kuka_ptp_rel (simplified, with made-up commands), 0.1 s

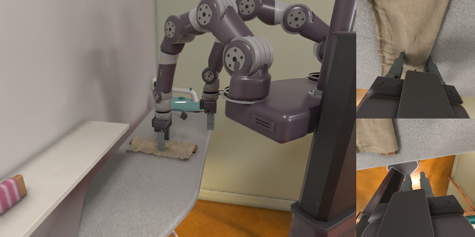R joints -41 54 10 97 -2 21 -7, 361 71 972, -3 -4 -100, 78 -63 1, 24. L joints 11 48 45 70 1 16 34, 439 260 897, 0 -1 -100, 71 -70 0, 55. Torso joints 887. Base. Camera -446 689 1410, 81 -46 -37, -49 -87 0

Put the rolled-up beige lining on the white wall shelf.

L: PTP_REL {A1 0.07, A2 0.00, A3 0.00, A4 0.00, A5 0.04, A6 0.02, A7 -0.10}
L: GRIP(52.4)
